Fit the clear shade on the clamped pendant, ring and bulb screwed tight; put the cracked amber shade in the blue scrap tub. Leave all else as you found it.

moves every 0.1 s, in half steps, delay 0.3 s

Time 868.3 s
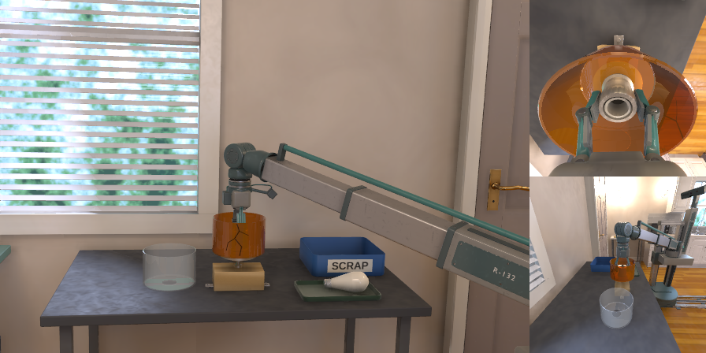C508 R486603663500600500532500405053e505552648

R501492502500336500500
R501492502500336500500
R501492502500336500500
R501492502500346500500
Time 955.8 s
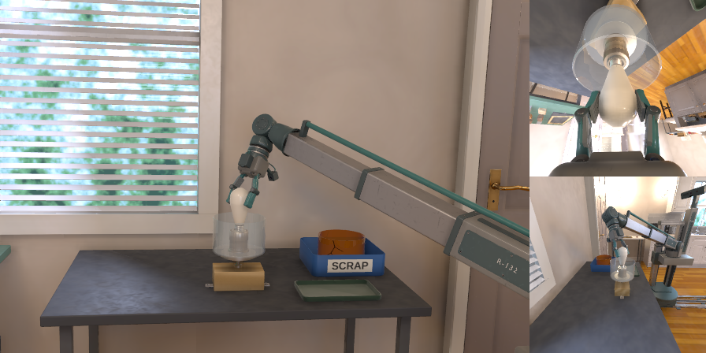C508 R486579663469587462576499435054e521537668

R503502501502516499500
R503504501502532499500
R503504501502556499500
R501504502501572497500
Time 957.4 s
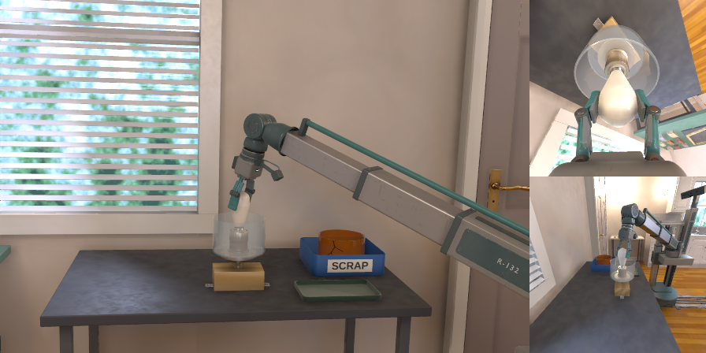C508 R485580663480597513443499418055e516533642

R504498503477642499500
R504498503487640500500
R504498503494640501500
R504496503498640501500
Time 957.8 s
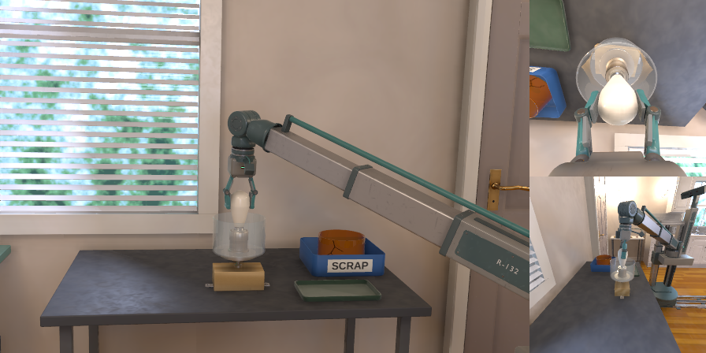C508 R486580663497600506402498481055e506532646

R503496501500640500500
R503496501500640500500
R503496501500638500500
R503494501500638500500
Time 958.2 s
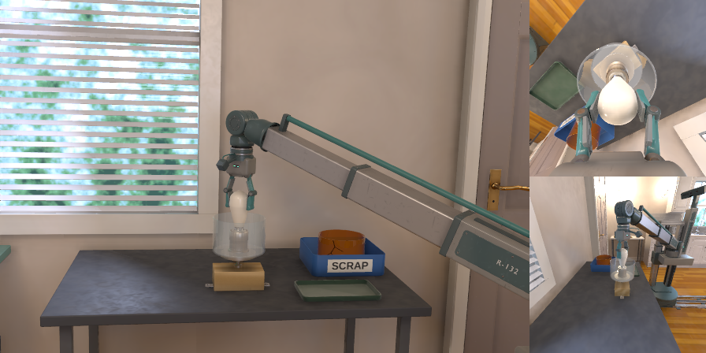C508 R486580663499600501417499555054e506531649

R503494501500638500500
R503494501500632500500
R503494501500596500500
R503494501500556500500
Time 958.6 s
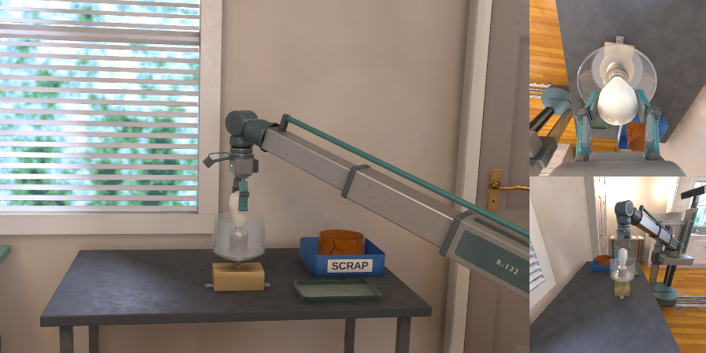C508 R486580663500600501478499598054e505532648

hold
hold
hold
hold
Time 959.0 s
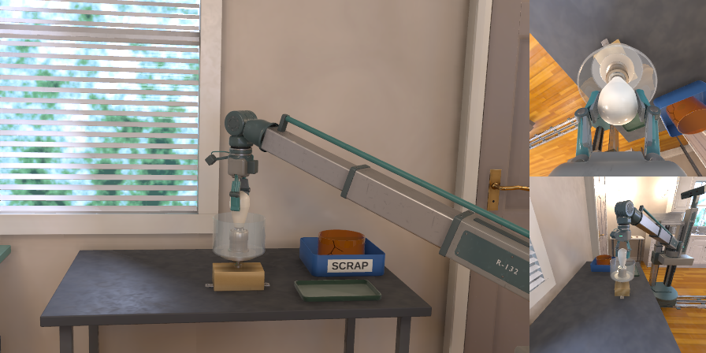C508 R486580663501600501536499593054e505532648

hold
R503494501500500500510
hold
hold
hold
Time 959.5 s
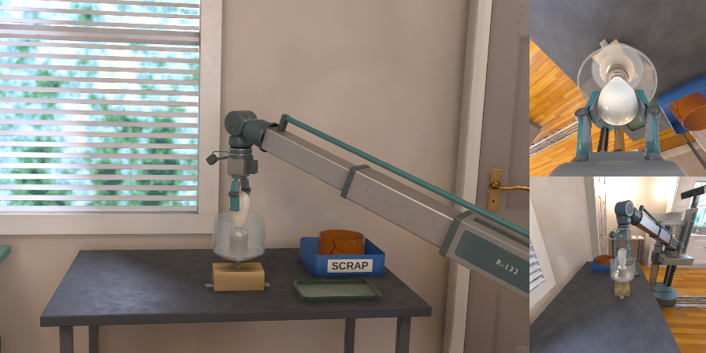C508 R486580663501600501539499592054e505532648

hold
hold
R500500500500472500500
R500504500500424500500
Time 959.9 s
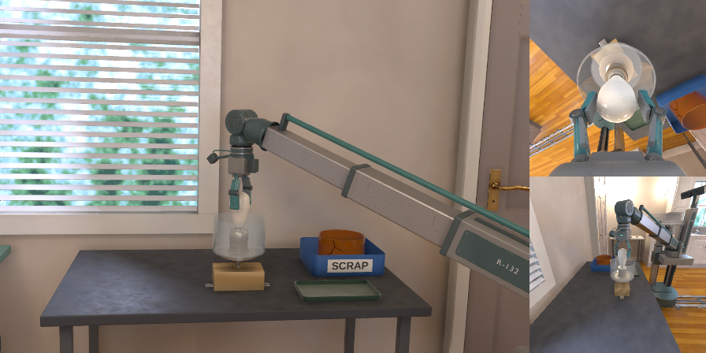C508 R486580663501600501540499592065e505531648

R498506501500380500500
R498508501497356499500
R498508501497344499500
R498508501497340499500
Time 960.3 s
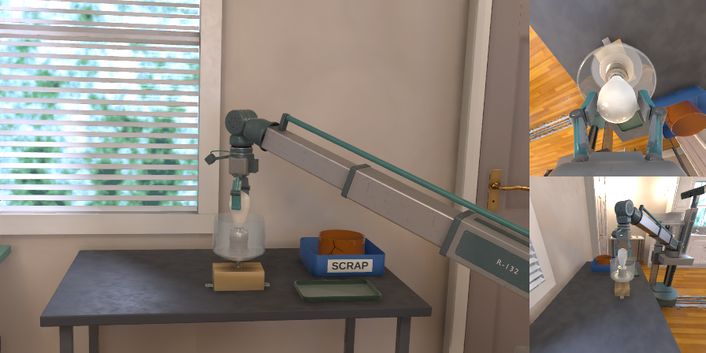C508 R486580663500600501518499598065e505531648

R500506500498338501500
R500504500498338501500
R500502500498338501500
R500500500500340500500
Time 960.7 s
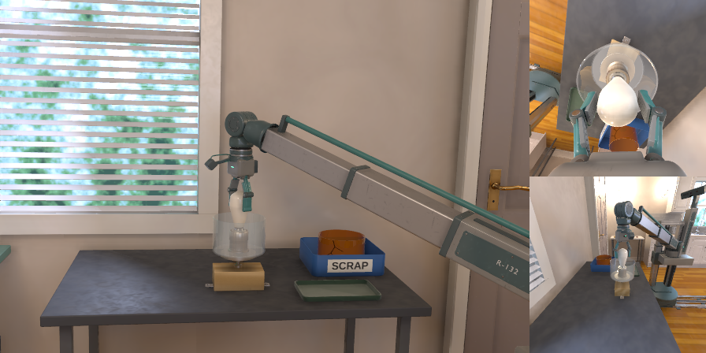C508 R486581663500600500438500578065e505532649

R500500500500340500500
R500500500500338500500
R500500500500338500500
R500500500500338500500
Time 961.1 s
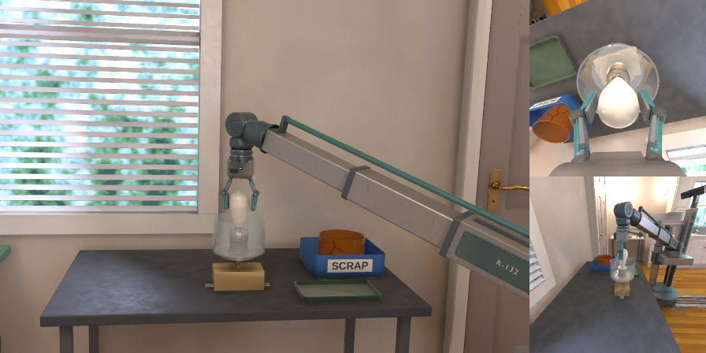C508 R486582663500600500400500500065e505533649

R500500500500338500500
R500500500500338500500
R500500500500338500500
R500500500500338500500
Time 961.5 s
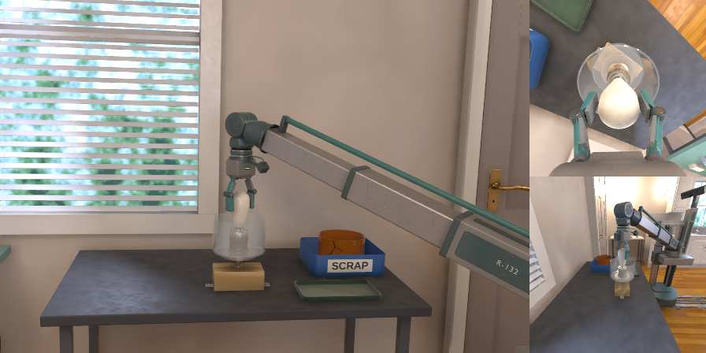C508 R486582663500600500437500422065e505533649

R500500500500338500500
R500500500500338500500
R500500500500338500500
R500500500500338500500
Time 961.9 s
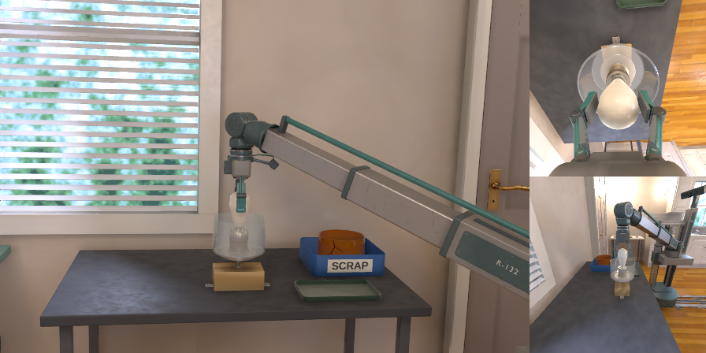C508 R486582663500600500522500402065e505533649

R500500500500340500500
R500500500500340500500
R500500500500338500500
R500500500500338500500
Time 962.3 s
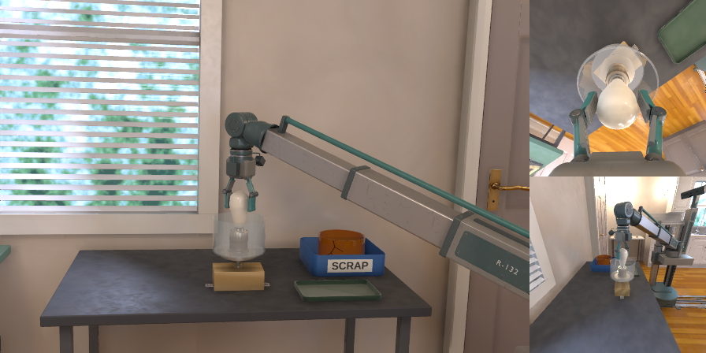C508 R486582663500600500590500456065e505533649

R500500500500364500500
R500500500500412500500
R500500500500458500484
hold
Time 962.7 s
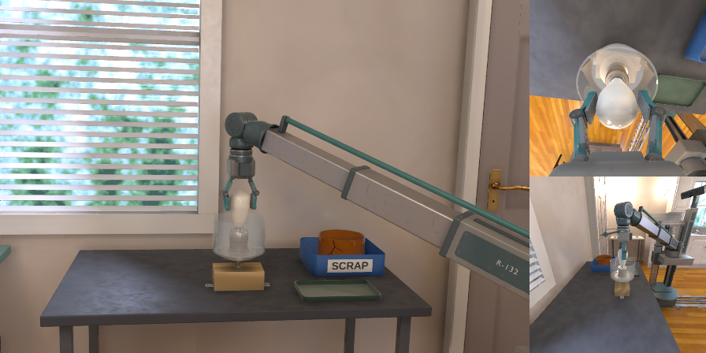C508 R486582663500600500591500542065e505533649

hold
hold
hold
hold
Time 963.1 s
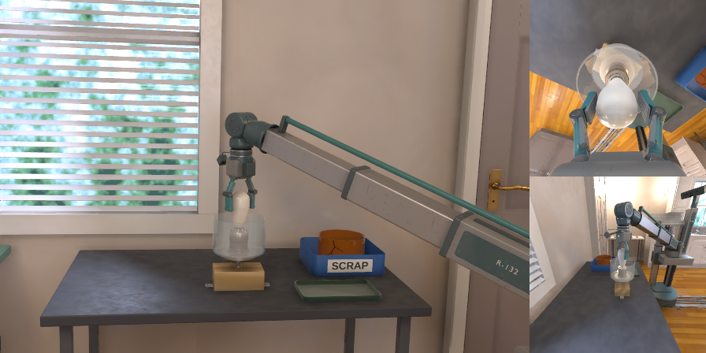C508 R486582663500600500576500565062e505533649

R501502502500500500500
R501502502500500500492
hold
hold
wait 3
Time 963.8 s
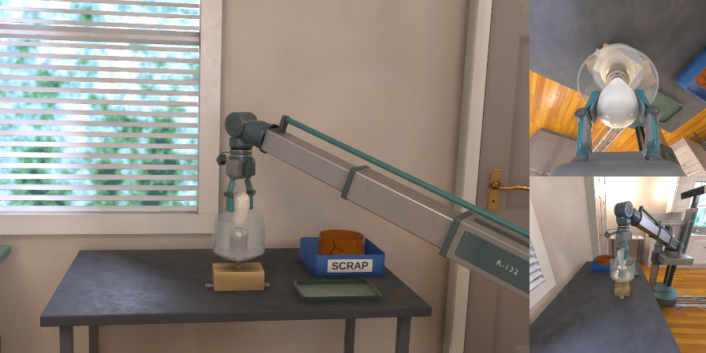C508 R486581663500600500576500565054e505533649

R501502502500550500500
R501502502500600500500
R501502502500638500500
R501502502500654500500
R501502502500660500500
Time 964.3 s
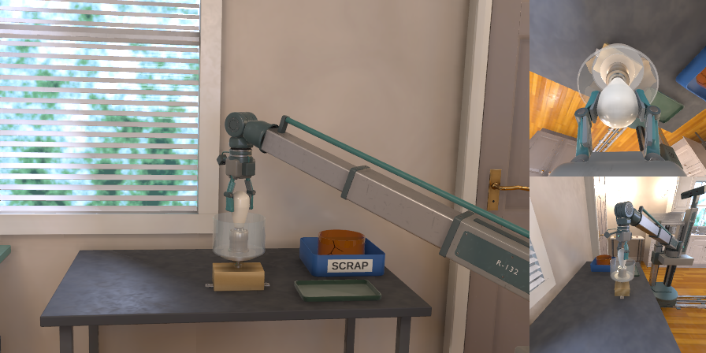C508 R486581663500600500579500562054e505533649

R501502502500664500500
R501502502500664500500
R501502502500664500500
R501502502500664500500
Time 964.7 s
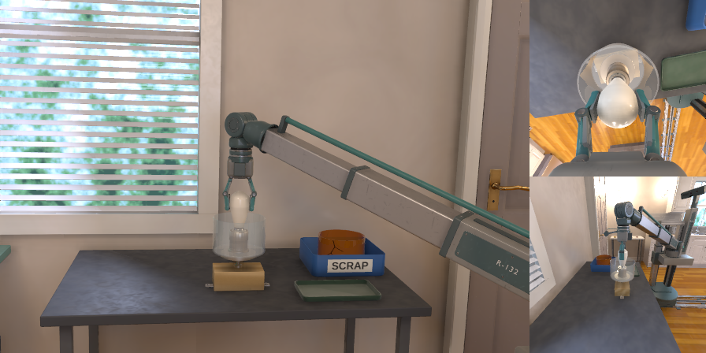C508 R486582663500600500599500488054e505533649

R503502501500664500500
R503502501500664500500
R503502501500662500500
R503502501500662500500
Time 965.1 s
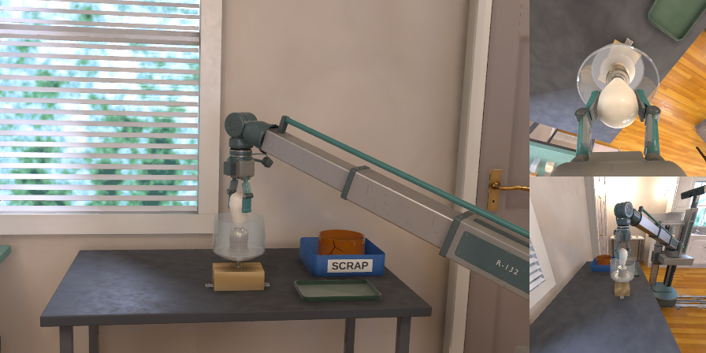C508 R486582663500600500552500415054e505533649

R503502501500662500500
R503502501500664500500
R503502501500664500500
R503502501500664500500
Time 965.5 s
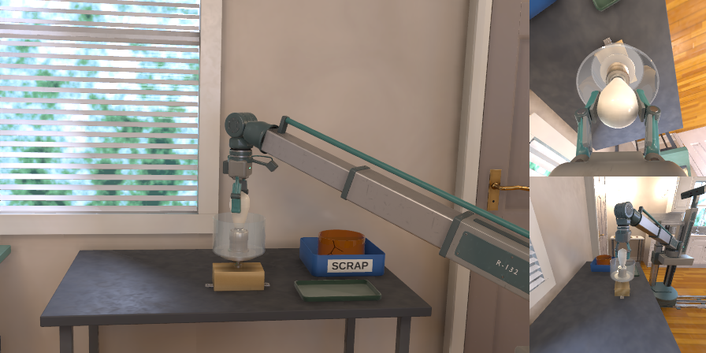C508 R486582663500600500466500406054e505533649

R503502501500662500500
R503502501500662500500
R501502502500662500500
R501502502500664500500
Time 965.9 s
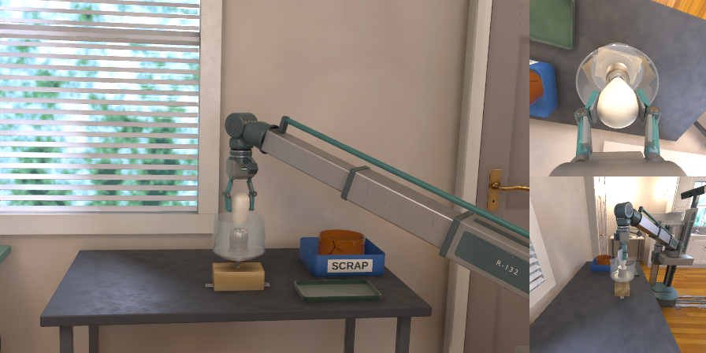C508 R486582663500600500405500469054e505533649

R501502502500664500500
R501502502500664500500
R501502502500662500500
R501502502500662500500
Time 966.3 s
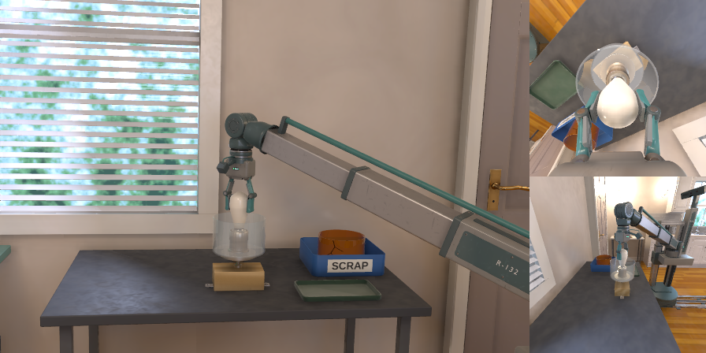C508 R486582663500600500416500554054e505533649

R501502502500654500500
R501502502500614500500
hold
R501502502500528500500
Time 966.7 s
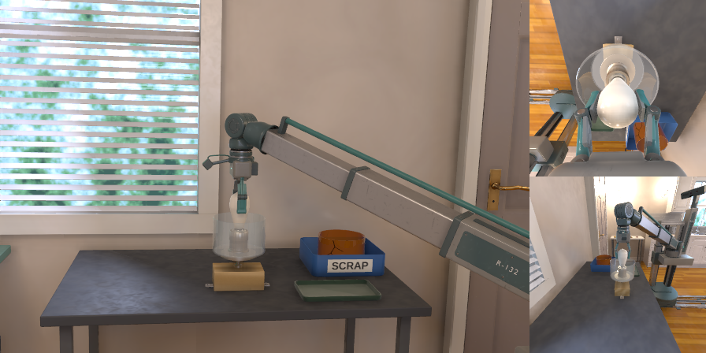C508 R486582663500600500490500600054e505533649

hold
hold
hold
hold
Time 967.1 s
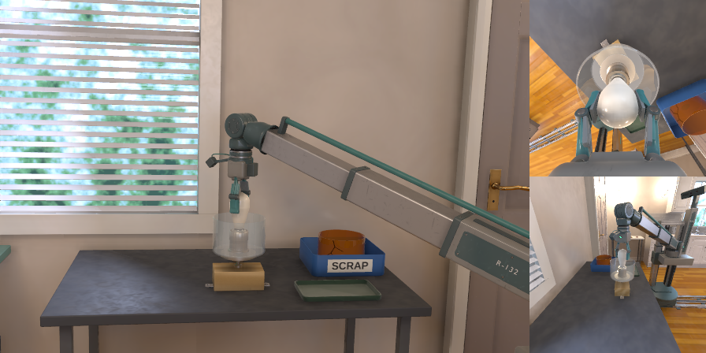C508 R486582663500600500538500593054e505533649

R501502502500500500511
hold
hold
hold
hold
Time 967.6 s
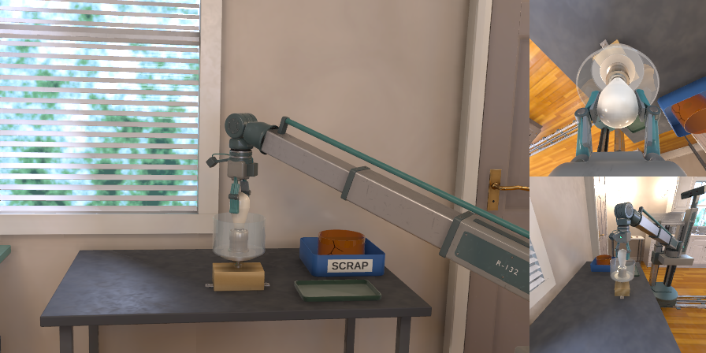C508 R486582663500600500539500592054e505533649

hold
R500500500500474500500
R500500500500426500500
R500500500500382500500
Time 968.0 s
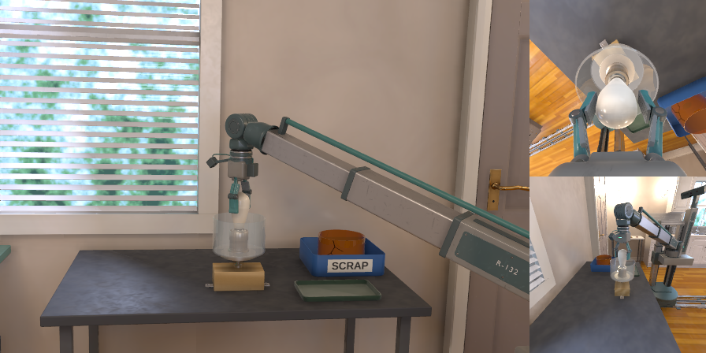C508 R486583663500600500539500592065e505534649

R500500500500354500500
R500500500500344500500
R500500500500340500500
R500500500500340500500
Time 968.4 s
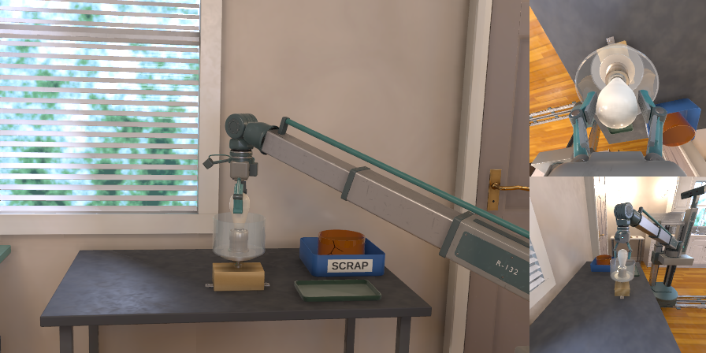C508 R486583663500600500499500600065e505534649

R500500500500338500500
R500500500500338500500
R500500500500338500500
R500500500500338500500
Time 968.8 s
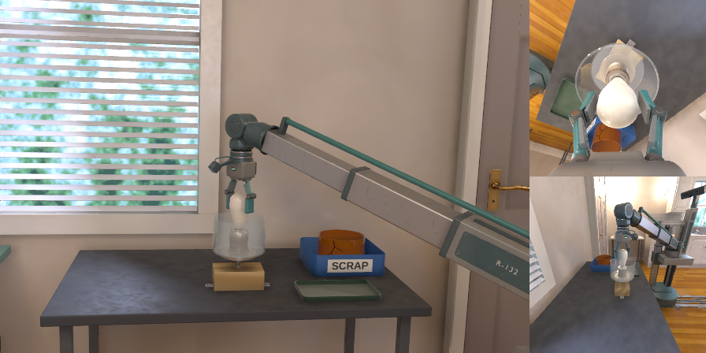C508 R486583663500600500422500563065e505534649

R500500500500338500500
R500500500500338500500
R500500500500338500500
R500500500500338500500
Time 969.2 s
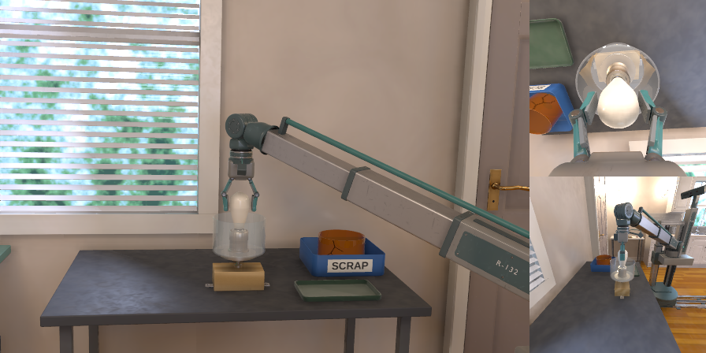C508 R486583663500600500402500478065e505534649

R500500500500338500500
R500500500500338500500
R500500500500340500500
R500500500500340500500
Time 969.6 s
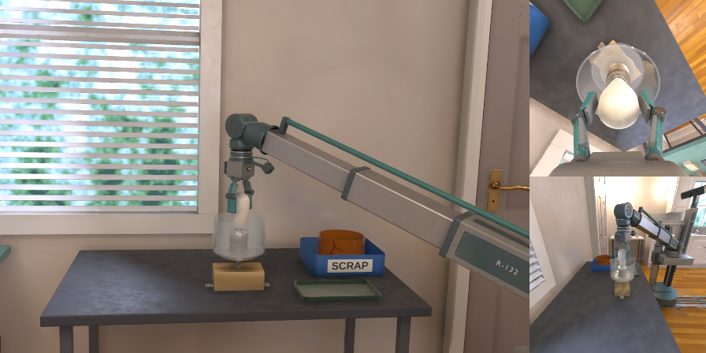C508 R486583663500600500456500410065e505534649

R500500500500338500500
R500500500500338500500
R500500500500338500500
R500500500500338500500
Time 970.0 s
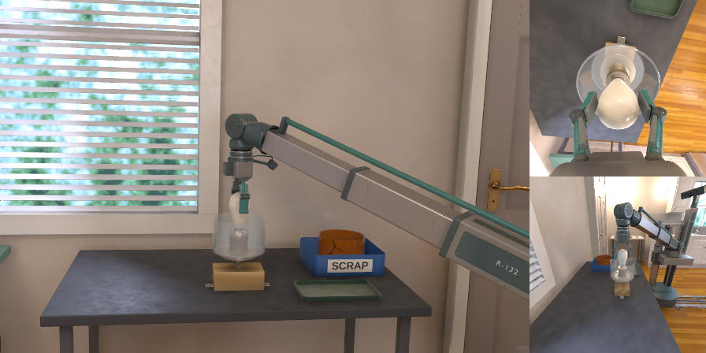C508 R486583663500600500543500410065e505534649

R500500500500338500500
R500500500500338500500
R500500500500338500500
R500500500500366500500
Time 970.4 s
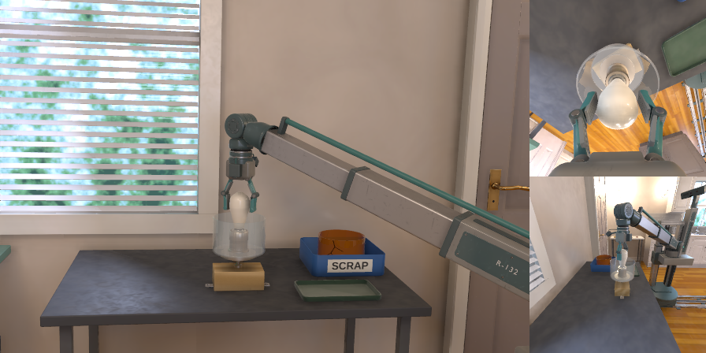C508 R486583663500600500597500477065e505534649

R500500500500414500500
R500500500500458500483
hold
hold
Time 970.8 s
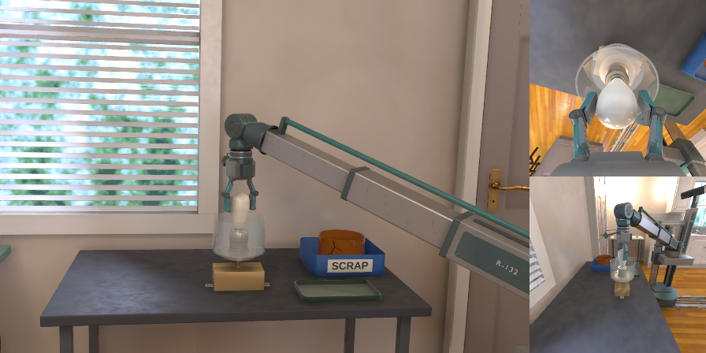C508 R486583663501600500583499556065e505534649

hold
hold
R503500501500500500500
R503500501500500500492
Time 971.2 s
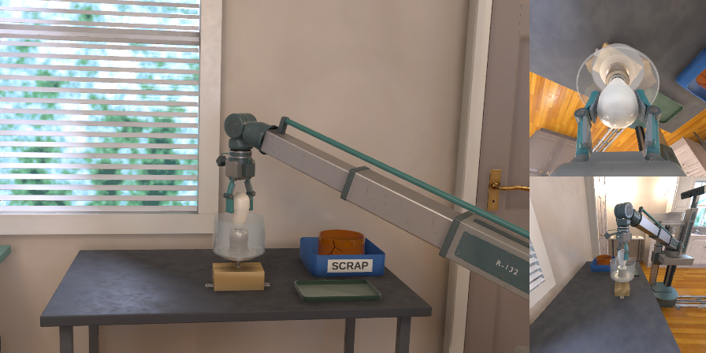C508 R486582663500600500576500565055e505533649

hold
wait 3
R503502501500548500500
R503502501500596500500
R503502501500634500500
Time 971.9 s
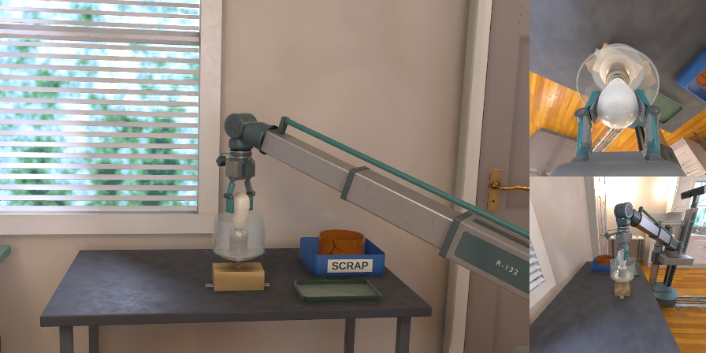C508 R486582663500600500576500565054e505533649

R503502501500650500500
R503502501500656500500
R503502501500658500500
R503502501500658500500
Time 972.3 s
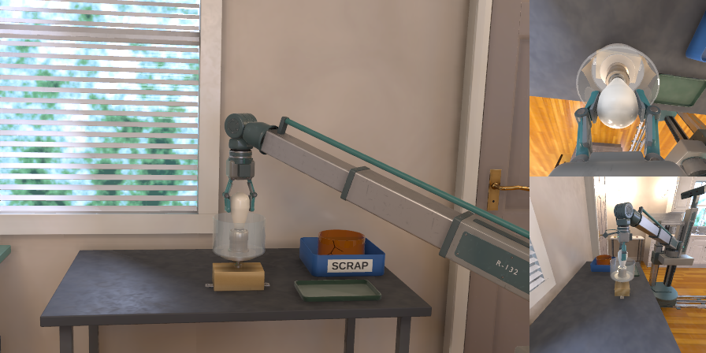C508 R486582663500600500598500522054e505533649

R501502502500658500500
R501502502500658500500
R501502502500658500500
R501502502500658500500
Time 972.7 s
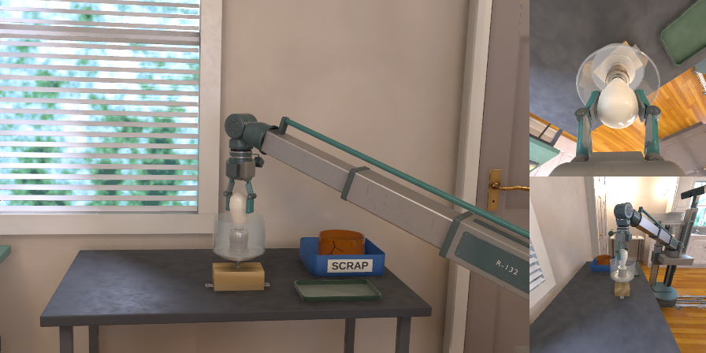C508 R486583663500600500580500440054e505534649

R501502502500656500500
R501502502500656500500
R501502502500656500500
R501502502499658498500
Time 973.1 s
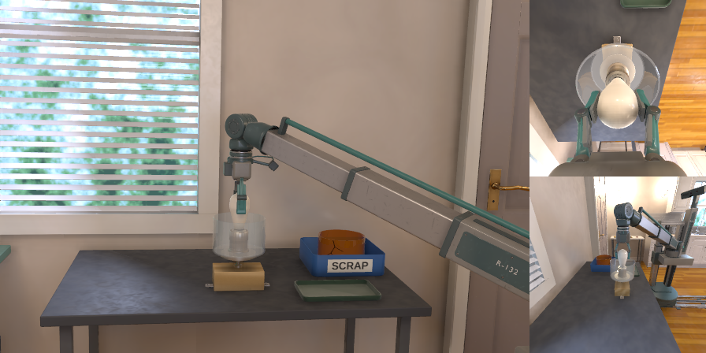C508 R486583663500600500506500400054e505534649

R501502502499658498500
R501502502499658498500
R501502502500658500500
R501502502500658500500
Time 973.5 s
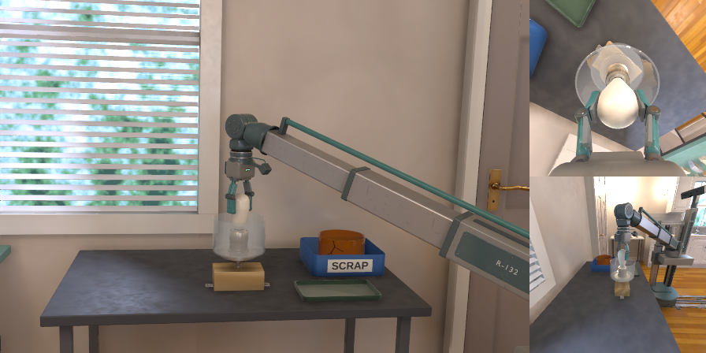C508 R486583663500600500428500430054e505534649

R501502502500656500500
R501502502500656500500
R501502502500656500500
R501502502499652498500
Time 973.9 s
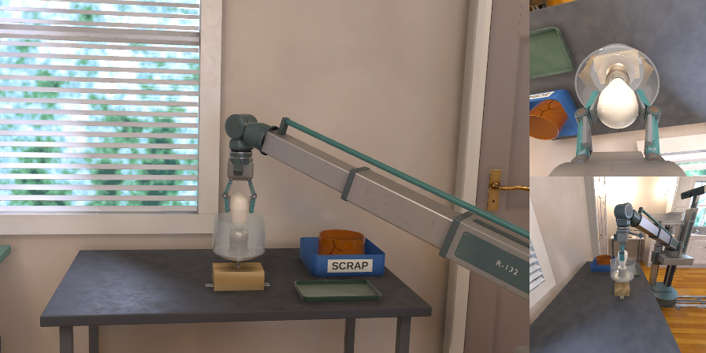C508 R486583663500600500400500510054e505534649

R504502503499644498500
R503502501499624498500
R503502501499604498500
R503500501499590498500
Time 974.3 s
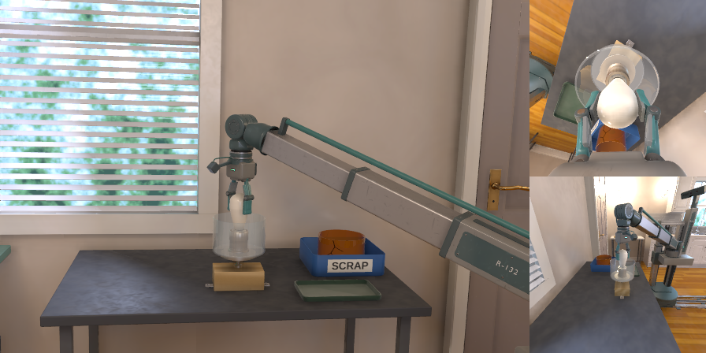C508 R485583663499600500442500581054e505534649

R503500501499584498500
R503500501499582498500
R503500501500576500500
R503500501500556500500
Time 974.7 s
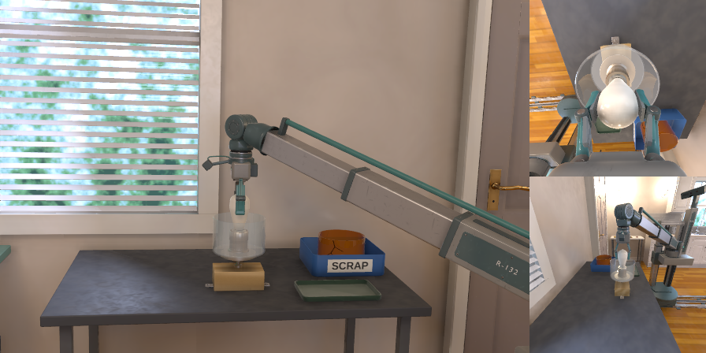C508 R485583663500600500495500600054e505534649

hold
R499500503500520500500
hold
hold
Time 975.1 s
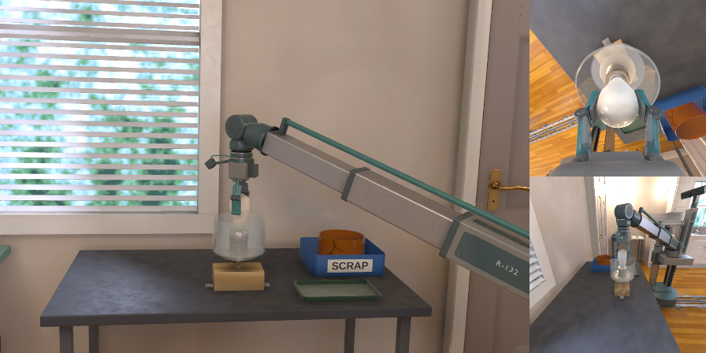C508 R486583663500600500530500595055e505534649

hold
hold
R499500503500504500515
hold
hold
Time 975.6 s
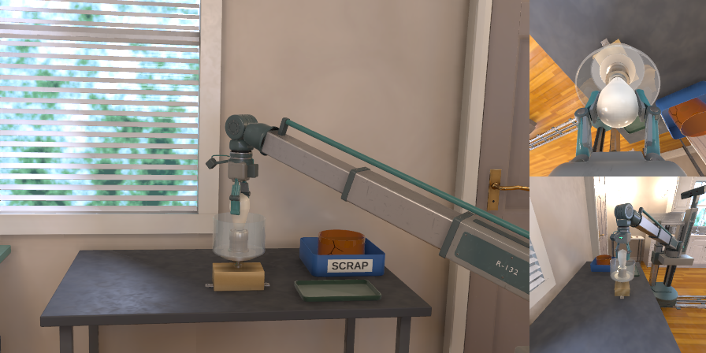C508 R486583663500600500534500594054e505534649

hold
hold
hold
hold
hold
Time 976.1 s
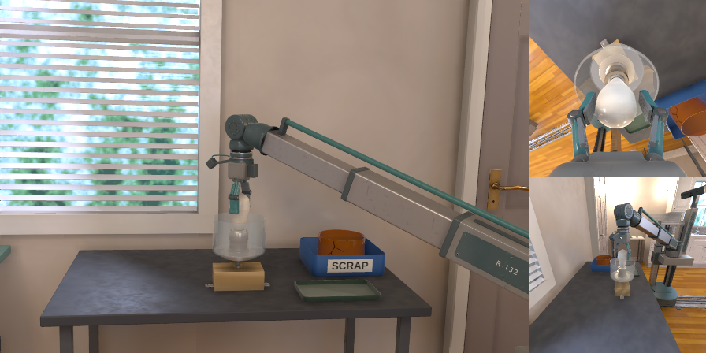C508 R486583663500600500536500593070e505534649

R500490500500500500506
R500474500500500500519
R502448499501500502500
R504426495503500505525
R516412487514500518500
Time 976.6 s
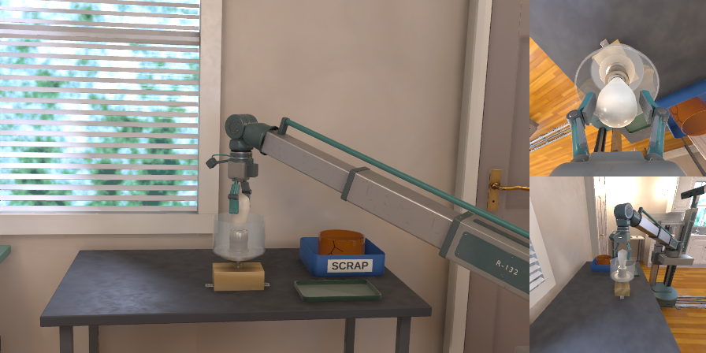C508 R486583663500600500536500593070e505534649

R529410478523500531500
R546418467536500549500
R554428461542500559500
R551444464539500554500
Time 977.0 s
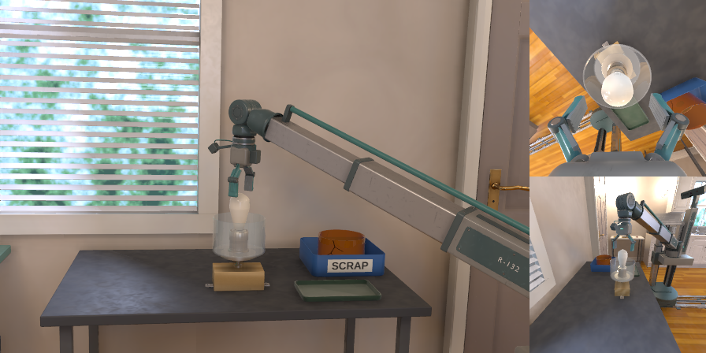C508 R487571662495600504536498593096e507525647

R540460473531500543500
R521478485
R510490493509500513500
hold
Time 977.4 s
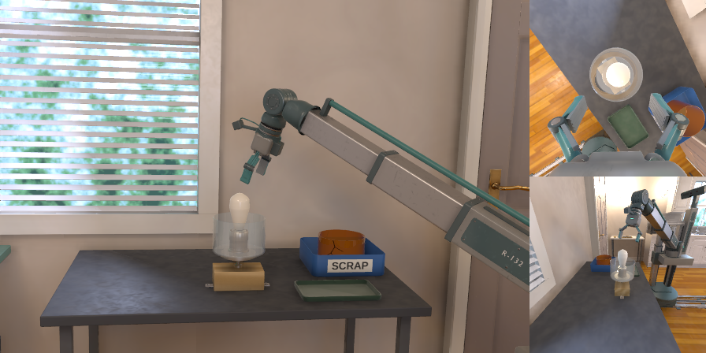C508 R495560656467591524538489592096e530519631

hold
hold
hold
R500500500
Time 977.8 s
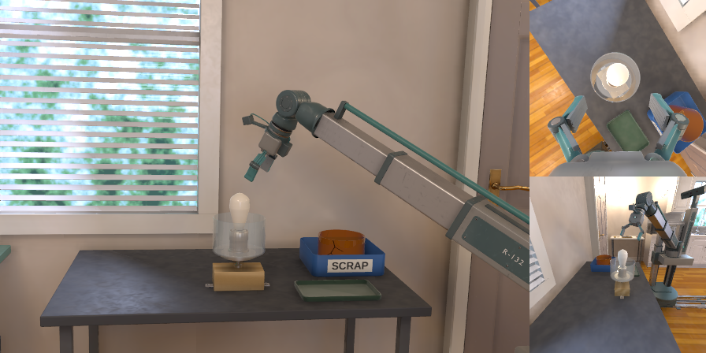C508 R497558655460587529539487591096e538520625

hold
hold
hold
hold
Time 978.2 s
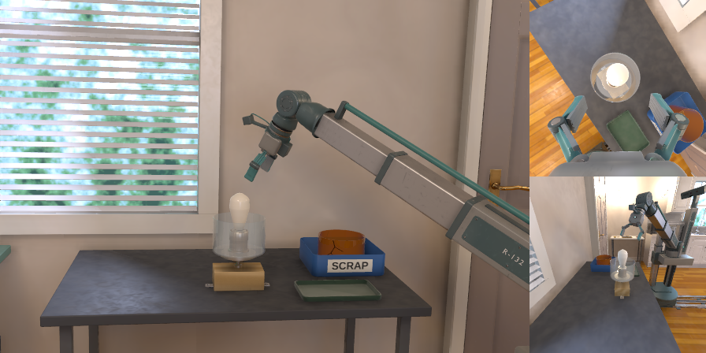C508 R497558655459586530539487591096e538520625

hold
hold
hold
hold
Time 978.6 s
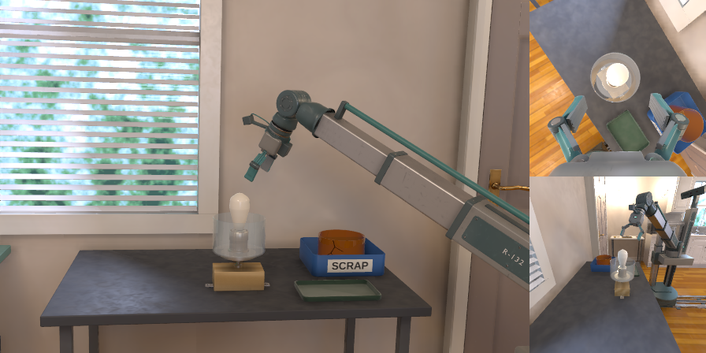C508 R497558655459586529539487591096e538520625

done
